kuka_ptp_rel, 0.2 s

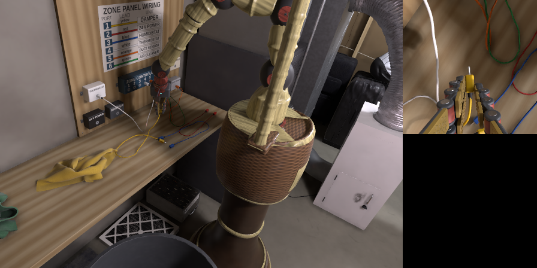R joints -13 6 68 77 -39 27 105, 560 46 993, 18 -25 -95, -84 -55 -1, 13. Torso joints 424. Base. Camera -228 1006 1738, 39 -72 -58, -83 -55 12

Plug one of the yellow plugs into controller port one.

PTP_REL {A1 0.22, A2 -2.05, A3 -2.33, A4 3.35, A5 0.57, A6 -1.48, A7 -8.39}
GRIP(0.0)
